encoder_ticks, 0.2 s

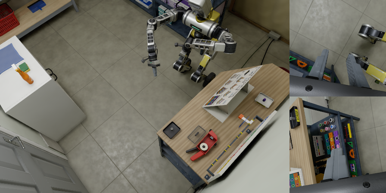R joints 98 18 -91 63 -80 53 -126, 644 -3 120, 44 51 -74, -3 -82 -58, 0. L joints 128 32 -112 117 -60 62 -5, 361 45 103, 5 -25 -97, -98 -18 0, 36. Torso joints 251. Base. Camera 1305 667 1544, -28 -38 -88, -66 74 -10
3169,2256,1013,2761,1141,2655,613,0,3504,2417,775,3378,1365,2756,1990,36,251,0,0,2048

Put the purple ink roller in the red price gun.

3168,2255,1014,2759,1142,2656,611,0,3503,2416,775,3376,1365,2756,1989,36,251,-26,0,2048
